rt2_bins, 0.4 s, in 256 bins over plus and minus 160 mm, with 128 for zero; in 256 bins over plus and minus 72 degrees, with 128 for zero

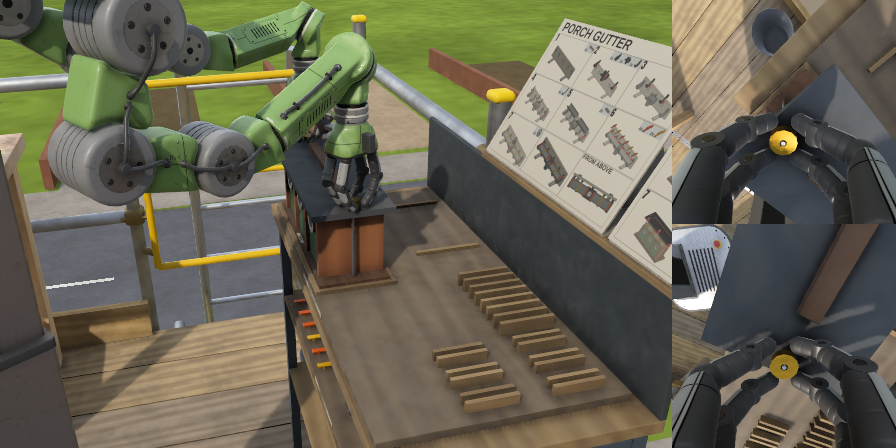R 487 -199 194, 0 0 -100, 100 -7 0, 12, tips 18 -14 147, 18 14 146, -18 14 146, -18 -13 147. L 696 135 195, 0 1 -100, 23 -97 -1, 11, tips 18 14 147, 18 -14 147, -18 -14 146, -18 14 146. Base. Camera -339 -980 685, 64 64 -43, 70 -72 -2

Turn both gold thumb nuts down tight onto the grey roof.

0 128 128 128 128 128 220 227 128 128 128 128 128 128 128 128 128 128 128 128 128 128 128 128 128 219 228 128 128 128 128 128 128 128 128 128 128 128 128 128 128 128
